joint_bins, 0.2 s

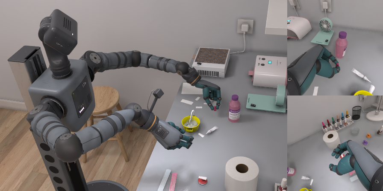R joints 109 40 -107 114 -126 60 -33, 532 -44 183, 35 65 -67, 77 -61 -20, 25, tips 15 27 125, 23 67 125, 6 67 125, -10 41 66, -21 39 60. L joints 44 59 -43 86 59 -43 64, 582 291 56, 30 -53 -79, -87 -49 0, 0, tips 15 -35 124, 17 -55 125, 6 -45 63, -10 -43 56, -22 -42 51. Torso joints 607. Camera 768 -909 1041, -32 74 -60, 94 32 -11

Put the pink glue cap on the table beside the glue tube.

130 131 123 124 132 114 94 68 128 128 128 128 128 128 128 128 128 128 128 128 128 128 128 132 123 125 124 158 128 87 0 128 128 128 128 128 128 128 128 128 128 128 128 128 128 128 128
